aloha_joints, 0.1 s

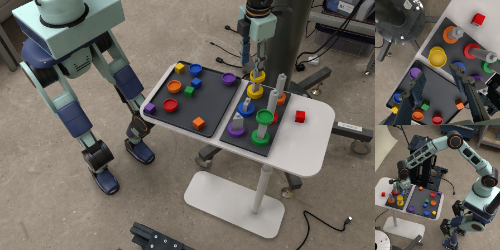R joints -15 52 28 83 -28 52 -19, 519 310 847, 1 0 -100, 94 -35 0, 60. Torso joints 342. Base. Camera 933 -329 1519, -46 40 -79, 71 70 -6
[-0.254, 0.900, 0.487, 1.448, -0.484, 0.908, -0.335, 0.43, 0.342, 0.000, 0.000, 0.000]

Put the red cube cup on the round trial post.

[-0.183, 0.811, 0.489, 1.634, -0.479, 0.821, -0.342, 0.45, 0.342, 0.000, 0.000, 0.000]
